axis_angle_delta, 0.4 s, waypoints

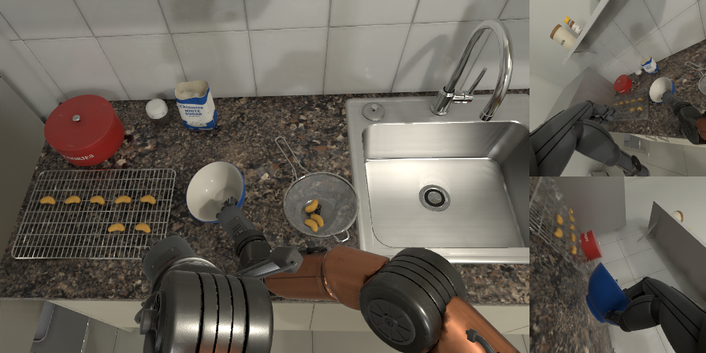R 725 -182 124, 49 -38 -79, 86 3 51, 0, tips 12 33 104, 18 43 105, 4 44 104, -11 48 102. L 550 -32 460, 0 0 -100, -100 0 0, 81, tips 13 10 103, 18 -89 104, 3 -89 105, -11 -90 102. Camera 375 -33 924, 40 -29 -87, -69 -72 -7

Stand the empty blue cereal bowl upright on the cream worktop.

right position: 2.7 3.0 -6.1; rotation: 0.93 -0.36 0.13 15.9; thumb: 0.6 3.8 -2.5; index: -0.2 -2.4 -1.4; middle: 0.0 -0.9 -0.5; ring: 0.1 -0.8 -0.3
left position: -0.1 0.0 0.0
